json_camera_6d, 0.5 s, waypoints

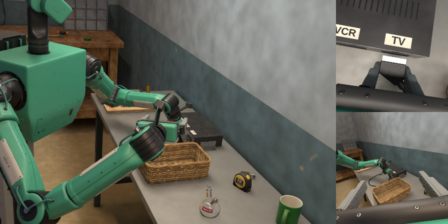R -6 26 1275, 23 -28 93, 97 8 -22, 110. L 70 128 1984, 31 81 49, 34 39 -86, 47. Camera 1689, 9 -92 -37
{"right": {"position": [-0.006, 0.026, 1.275], "rotation": [0.016, -0.957, -0.290, 0.973, 0.081, -0.215], "gripper": 0.110}, "left": {"position": [0.070, 0.128, 1.984], "rotation": [0.889, -0.432, 0.150, 0.335, 0.393, -0.856], "gripper": 0.047}}

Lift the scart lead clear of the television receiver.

{"right": {"position": [-0.007, 0.025, 1.275], "rotation": [0.014, -0.957, -0.290, 0.973, 0.080, -0.216], "gripper": 0.110}, "left": {"position": [0.055, 0.098, 1.965], "rotation": [0.894, -0.427, 0.137, 0.320, 0.393, -0.862], "gripper": 0.038}}
